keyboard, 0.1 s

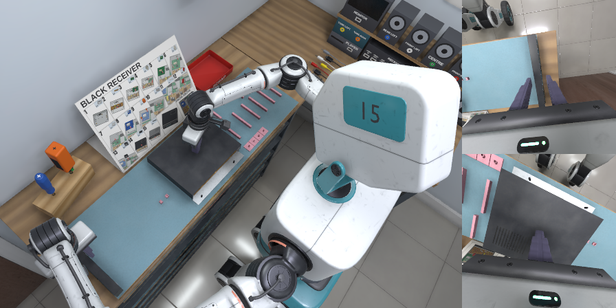R 17 1024 582, 0 100 0, -39 0 -92, 0. L -273 986 187, 0 100 1, -62 1 -79, 40. Base. Camera 1109, 12 87 48, 99 -14 0

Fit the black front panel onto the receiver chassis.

R> f2
